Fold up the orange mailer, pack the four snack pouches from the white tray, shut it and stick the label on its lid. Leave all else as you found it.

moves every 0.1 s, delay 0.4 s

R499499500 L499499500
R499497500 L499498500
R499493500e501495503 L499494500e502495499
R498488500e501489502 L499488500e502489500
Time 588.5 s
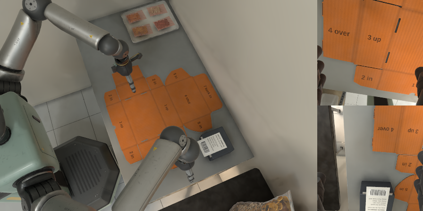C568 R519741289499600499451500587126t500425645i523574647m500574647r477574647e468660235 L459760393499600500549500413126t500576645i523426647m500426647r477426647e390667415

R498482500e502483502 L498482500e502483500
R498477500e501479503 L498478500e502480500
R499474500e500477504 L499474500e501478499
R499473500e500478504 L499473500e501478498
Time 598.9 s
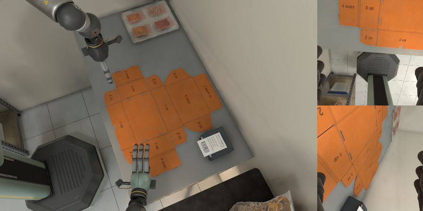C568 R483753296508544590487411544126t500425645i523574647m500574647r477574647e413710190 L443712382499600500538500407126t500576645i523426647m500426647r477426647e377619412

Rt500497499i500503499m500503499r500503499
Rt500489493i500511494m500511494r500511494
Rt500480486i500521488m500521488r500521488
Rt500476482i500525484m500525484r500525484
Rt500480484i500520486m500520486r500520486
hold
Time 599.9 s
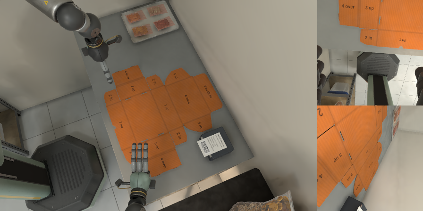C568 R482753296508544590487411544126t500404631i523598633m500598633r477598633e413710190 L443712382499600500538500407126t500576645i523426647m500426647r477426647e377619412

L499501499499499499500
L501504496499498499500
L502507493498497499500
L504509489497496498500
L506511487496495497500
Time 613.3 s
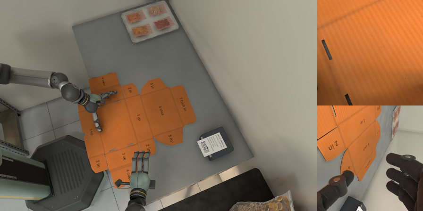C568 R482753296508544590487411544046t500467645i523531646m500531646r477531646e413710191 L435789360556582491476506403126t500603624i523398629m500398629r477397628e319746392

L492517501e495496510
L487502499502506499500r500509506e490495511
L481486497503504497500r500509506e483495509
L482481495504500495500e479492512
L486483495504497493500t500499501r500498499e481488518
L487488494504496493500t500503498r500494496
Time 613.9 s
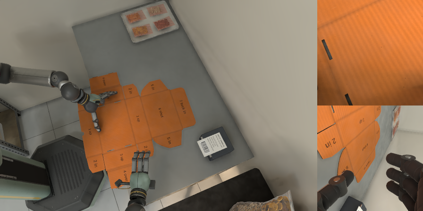C568 R482753296508544590487411544046t500467645i523531646m500531646r477531646e413710191 L434789360556582490474506404126t500603624i523398629m500398629r477397628e319745393

L487491495504496494500r500493495
R507506506500502500500 L489495496503495494500
R519516514499504500500 L490500498502495495500t500502498r500497498
R527523519499505500500 L491507501502496497500
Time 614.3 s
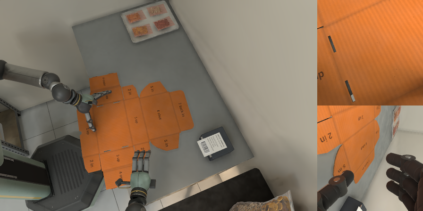C568 R482753296508544590487411544046t500467645i523531646m500531646r477531646e413710190 L428783358560580495475512404126t500599628i523398629m500398629r477405633e311743397

R528524519499505500500 L495512501
R525526519499505500500 L498514501501499499500
R522527518499504499500 L499514500
R516531517499503499500 L499515500
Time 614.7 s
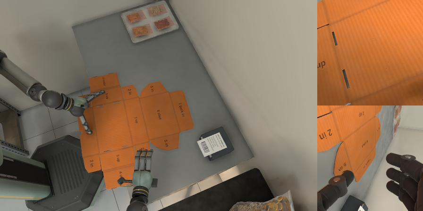C568 R486756298511544589488412545046t500467645i523531646m500531646r477531646e415713194 L423781356566575502482519403126t500602626i523398629m500398629r477400630e311737407

R509534515499502500500 L499515500e501500499
R503527518 L499511500
R499512522499499500500
R498502524
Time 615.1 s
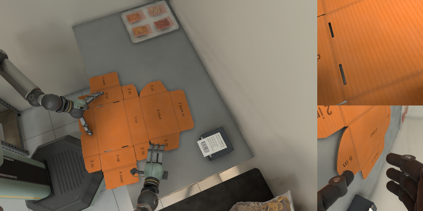C568 R498768307516545588491412547046t500467645i523531646m500531646r477531646e422719207 L422786357567574505484520403126t500603625i523398629m500398629r477397628e311738406

R498500525500499500500
R497500526500498500500 Lr500502501
R497500525 Lr500502502
R498499525500499499500
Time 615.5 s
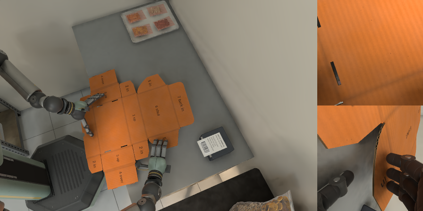C568 R501778315517545587492412547046t500467645i523531646m500531646r477531646e425723217 L422791356567574505484520403126t500603625i523398629m500398629r477396628e312738406

R498500525500498500500 Lt500499501
R498500519 L499490501r500503502
L499471501
L503465507499500496500r500501501
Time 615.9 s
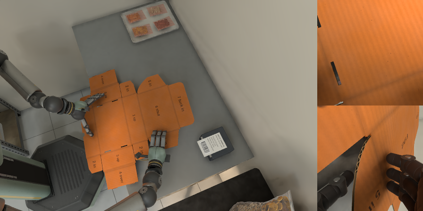C568 R500778326515545588490412547046t500467645i523531646m500531646r477531646e428724224 L422791356567574505484521403126t500603624i523398629m500398629r477397628e312738406

L506475518498499491500r500499499
L508488529497499487500e486481522
L510496534496499485500r500499499
L511500536495499484500
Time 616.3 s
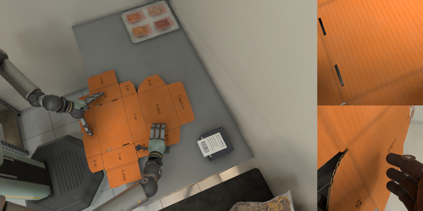C568 R499779334513546588490412547046t500467645i523531646m500531646r477531646e429725230 L422785357566575505484520403126t500602625i523398629m500398629r477399630e312737407

L512500537495498484500
L512504536496498484500
L511513531497498484500
L508518524497499487500
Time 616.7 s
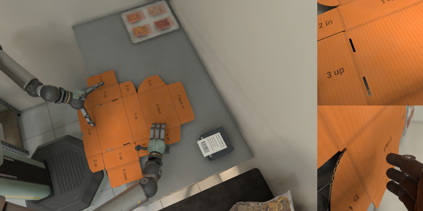C568 R499779333513545588490412547046t500467645i523531646m500531646r477531646e429725229 L426778368578562503489519402126t500602625i523398629m500398629r477399629e306730415

L503518512498500492500
L501517504499500496500
L499514500
L499513500
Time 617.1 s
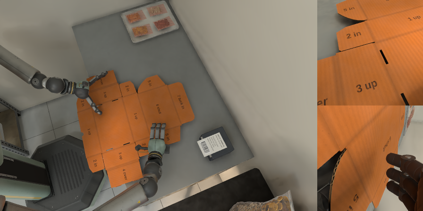C568 R499779333513545588490412547046t500467645i523531646m500531646r477531646e429725229 L431781383590543502496514401126t500602625i523398629m500398629r477398629e302726418

hold
L498510499
hold
hold
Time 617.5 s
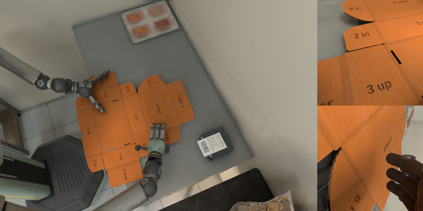C568 R499779333513545588490412547047t500467645i523531646m500531646r477531646e429725229 L433786387594535501497510401126t500603624i523398629m500398629r477398629e303728416

R497495501502497496500
R492489501506494491500t500508499i500496500m500496500r500496500
R488486501509491488500t500517496i500492499m500492499r500492499
R486485499509491487500t500528491i500486497m500486497r500486497
R487484497508491486500t500532486i500484495m500484495r500484495
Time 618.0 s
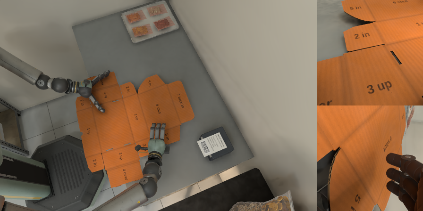C568 R499779333513545588490412547047t500467645i523531646m500531646r477531646e429725230 L433786387594535500497509400126t500603624i523398629m500398629r477398628e303728416

R487483496507492485500t500522491i500490497m500490497r500490497 Lt500498501
R487485495505493484500t500486505i500507502m500507502r500507502
R485487494502493484500t500481508i500508504m500508504r500506504
R484489494500493483500t500476508i500509504m500509504r500509504
